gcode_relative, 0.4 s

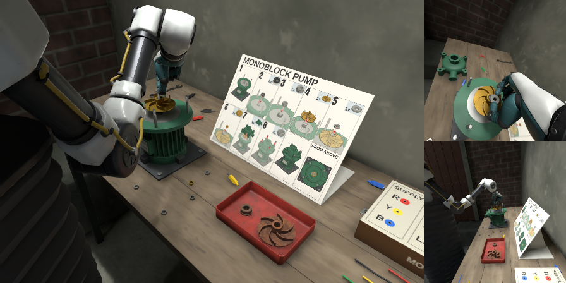R 531 -160 223, -8 16 -98, 91 41 0, 9, tips 18 30 107, 18 63 108, 6 45 63, -10 42 56, -22 42 51. Base. Camera -211 -453 592, 81 16 -57, 19 -98 -1

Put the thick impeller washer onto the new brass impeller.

G91 G1 X7.8 Y6.1 Z-1.7 A-0.4 B0.0 C0.6 S0.0
